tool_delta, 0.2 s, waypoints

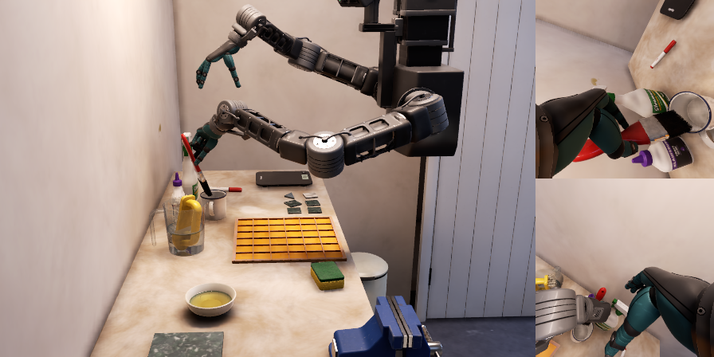R -155 260 1779, 0 100 0, -100 0 -6, 96, tips 15 -12 123, 21 106 124, 4 106 125, -13 107 122. L -240 495 1749, -58 80 -18, 28 -1 -96, 19, tips 18 -18 124, 15 -59 126, 6 -45 62, -10 -43 55. Camera 702, 0 31 95, 100 1 0

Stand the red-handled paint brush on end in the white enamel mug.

R500500500 L503494498500504501485t501471492i505527488m500501501r500500500
